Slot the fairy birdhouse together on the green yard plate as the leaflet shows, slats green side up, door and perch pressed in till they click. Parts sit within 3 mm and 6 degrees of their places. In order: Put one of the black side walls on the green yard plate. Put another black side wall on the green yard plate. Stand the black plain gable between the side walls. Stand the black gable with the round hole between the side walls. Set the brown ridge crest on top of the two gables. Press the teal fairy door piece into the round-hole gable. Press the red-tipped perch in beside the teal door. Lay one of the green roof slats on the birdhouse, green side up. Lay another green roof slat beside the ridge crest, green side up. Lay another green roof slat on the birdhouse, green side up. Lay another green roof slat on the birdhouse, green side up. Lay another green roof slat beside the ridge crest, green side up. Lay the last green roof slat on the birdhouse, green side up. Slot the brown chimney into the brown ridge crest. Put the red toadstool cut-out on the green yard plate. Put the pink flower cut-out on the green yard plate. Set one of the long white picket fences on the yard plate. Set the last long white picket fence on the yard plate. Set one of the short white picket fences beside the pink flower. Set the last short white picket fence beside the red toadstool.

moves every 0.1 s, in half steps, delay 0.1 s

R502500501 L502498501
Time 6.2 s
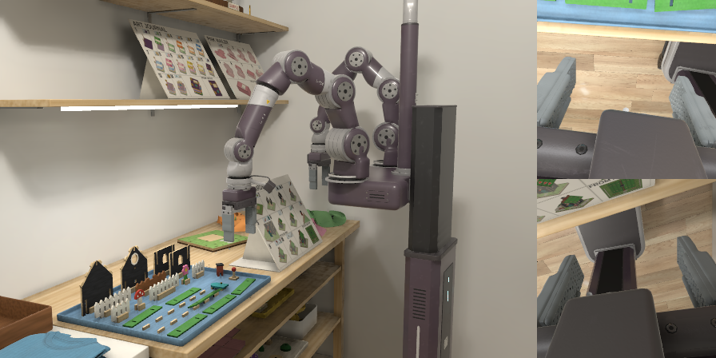C509 R548586756499600500552500585094e582470742 L479597608500600500553500585094e515483627

B498505500
B495517500
B490532500
B487543500
B487545500
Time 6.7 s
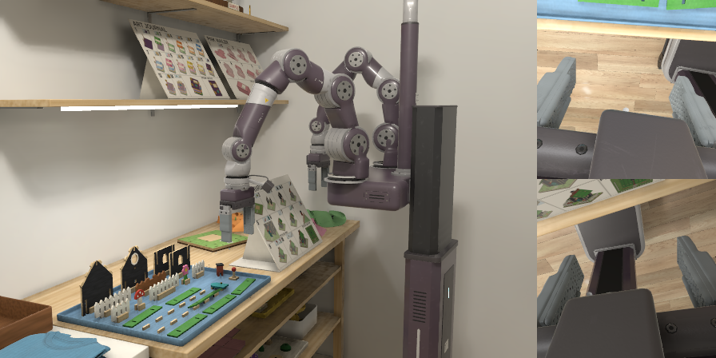C509 R545587746499600500552500585094e579470730 L476597597500600499553500585094e512483615

B489537500
R502500506 B493522500
B498508502
B501502510
B502503520
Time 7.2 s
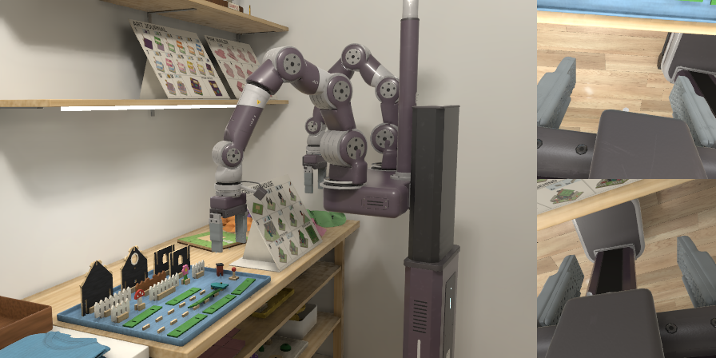C509 R542587734499600500551500586094e576470720 L474597585500600500552500586094e510482604

B502507531
B503510542
B504513552
B504514560
B504516567
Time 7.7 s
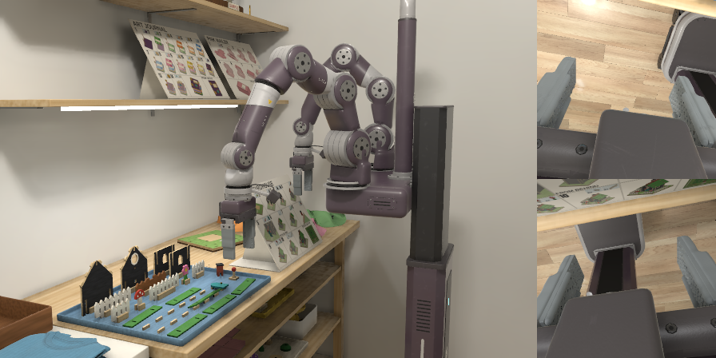C509 R526586721500600501537500593094e562470713 L483598563501600500538500593094e516483588

B505517574
B505518578
B505519582
B505520583
B506519583
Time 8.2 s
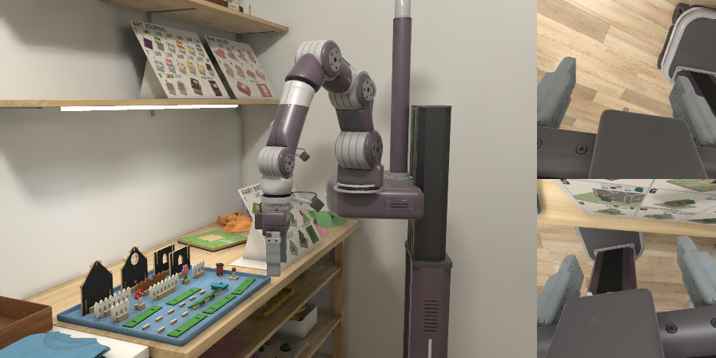C509 R505587693499600500509500600094e542470695 L508598530500600500510500599094e533483563

B506519581
B505519579
B505518575
B504516569
B504514562
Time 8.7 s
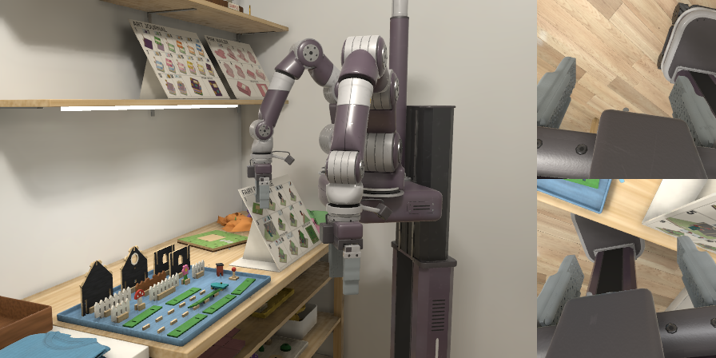C509 R493586664499600500484500599094e530470678 L537598507500600500485500599094e551483546

B504512554
B503510544
B502508535
B502506524
B501503512
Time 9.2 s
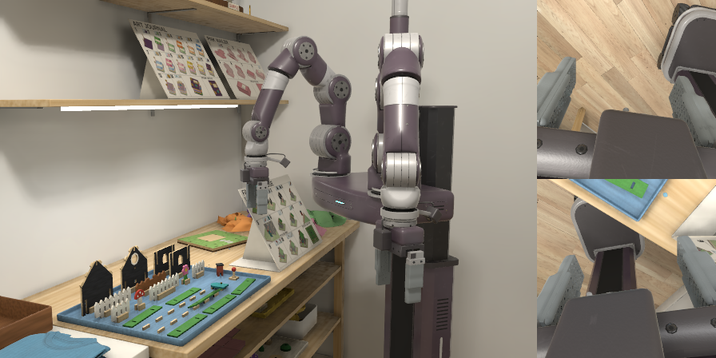C509 R490586644499600500468500595094e523470662 L560598496500600500468500595094e568483537

B504504503
B514511500
B527521500
B536527500
B537528499
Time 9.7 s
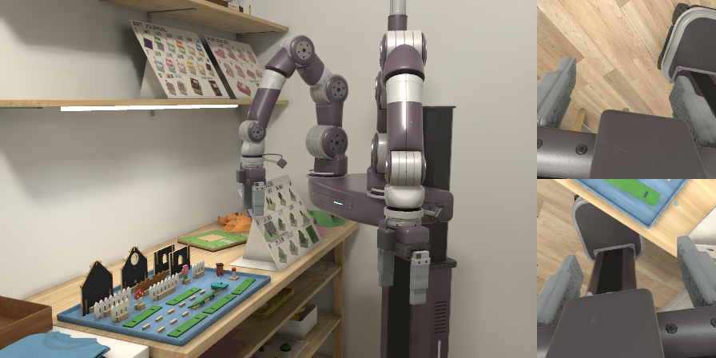C509 R484586634499600499467500594094e516470650 L556597487500600500467500594094e563483526

B531524499
B519515500
hold
hold
hold
